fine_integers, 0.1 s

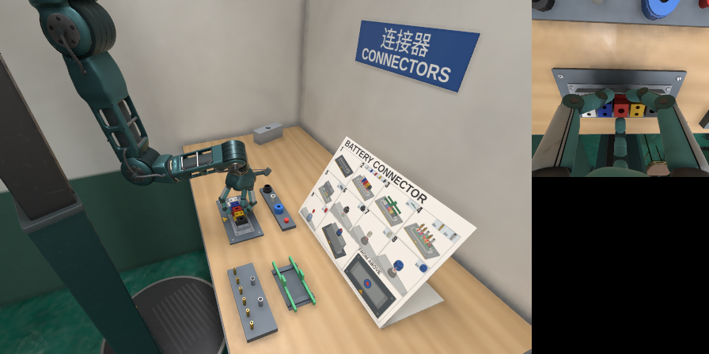R 325 -174 842, -7 -1 -100, -79 -62 6, 39, tips 0 -20 152, 17 10 153, -39 22 153. Base. Camera -83 -735 1432, 56 60 -56, 72 -69 -2
32498,-17442,84229,27917,-13600,-888,3920,0,-1968,15233,1671,964,15251,-3873,2236,15269,0,0,0

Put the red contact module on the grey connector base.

32498,-17447,84522,27913,-13599,-891,3776,0,-1989,15190,1771,1065,15251,-3373,1936,15269,-5,0,-2
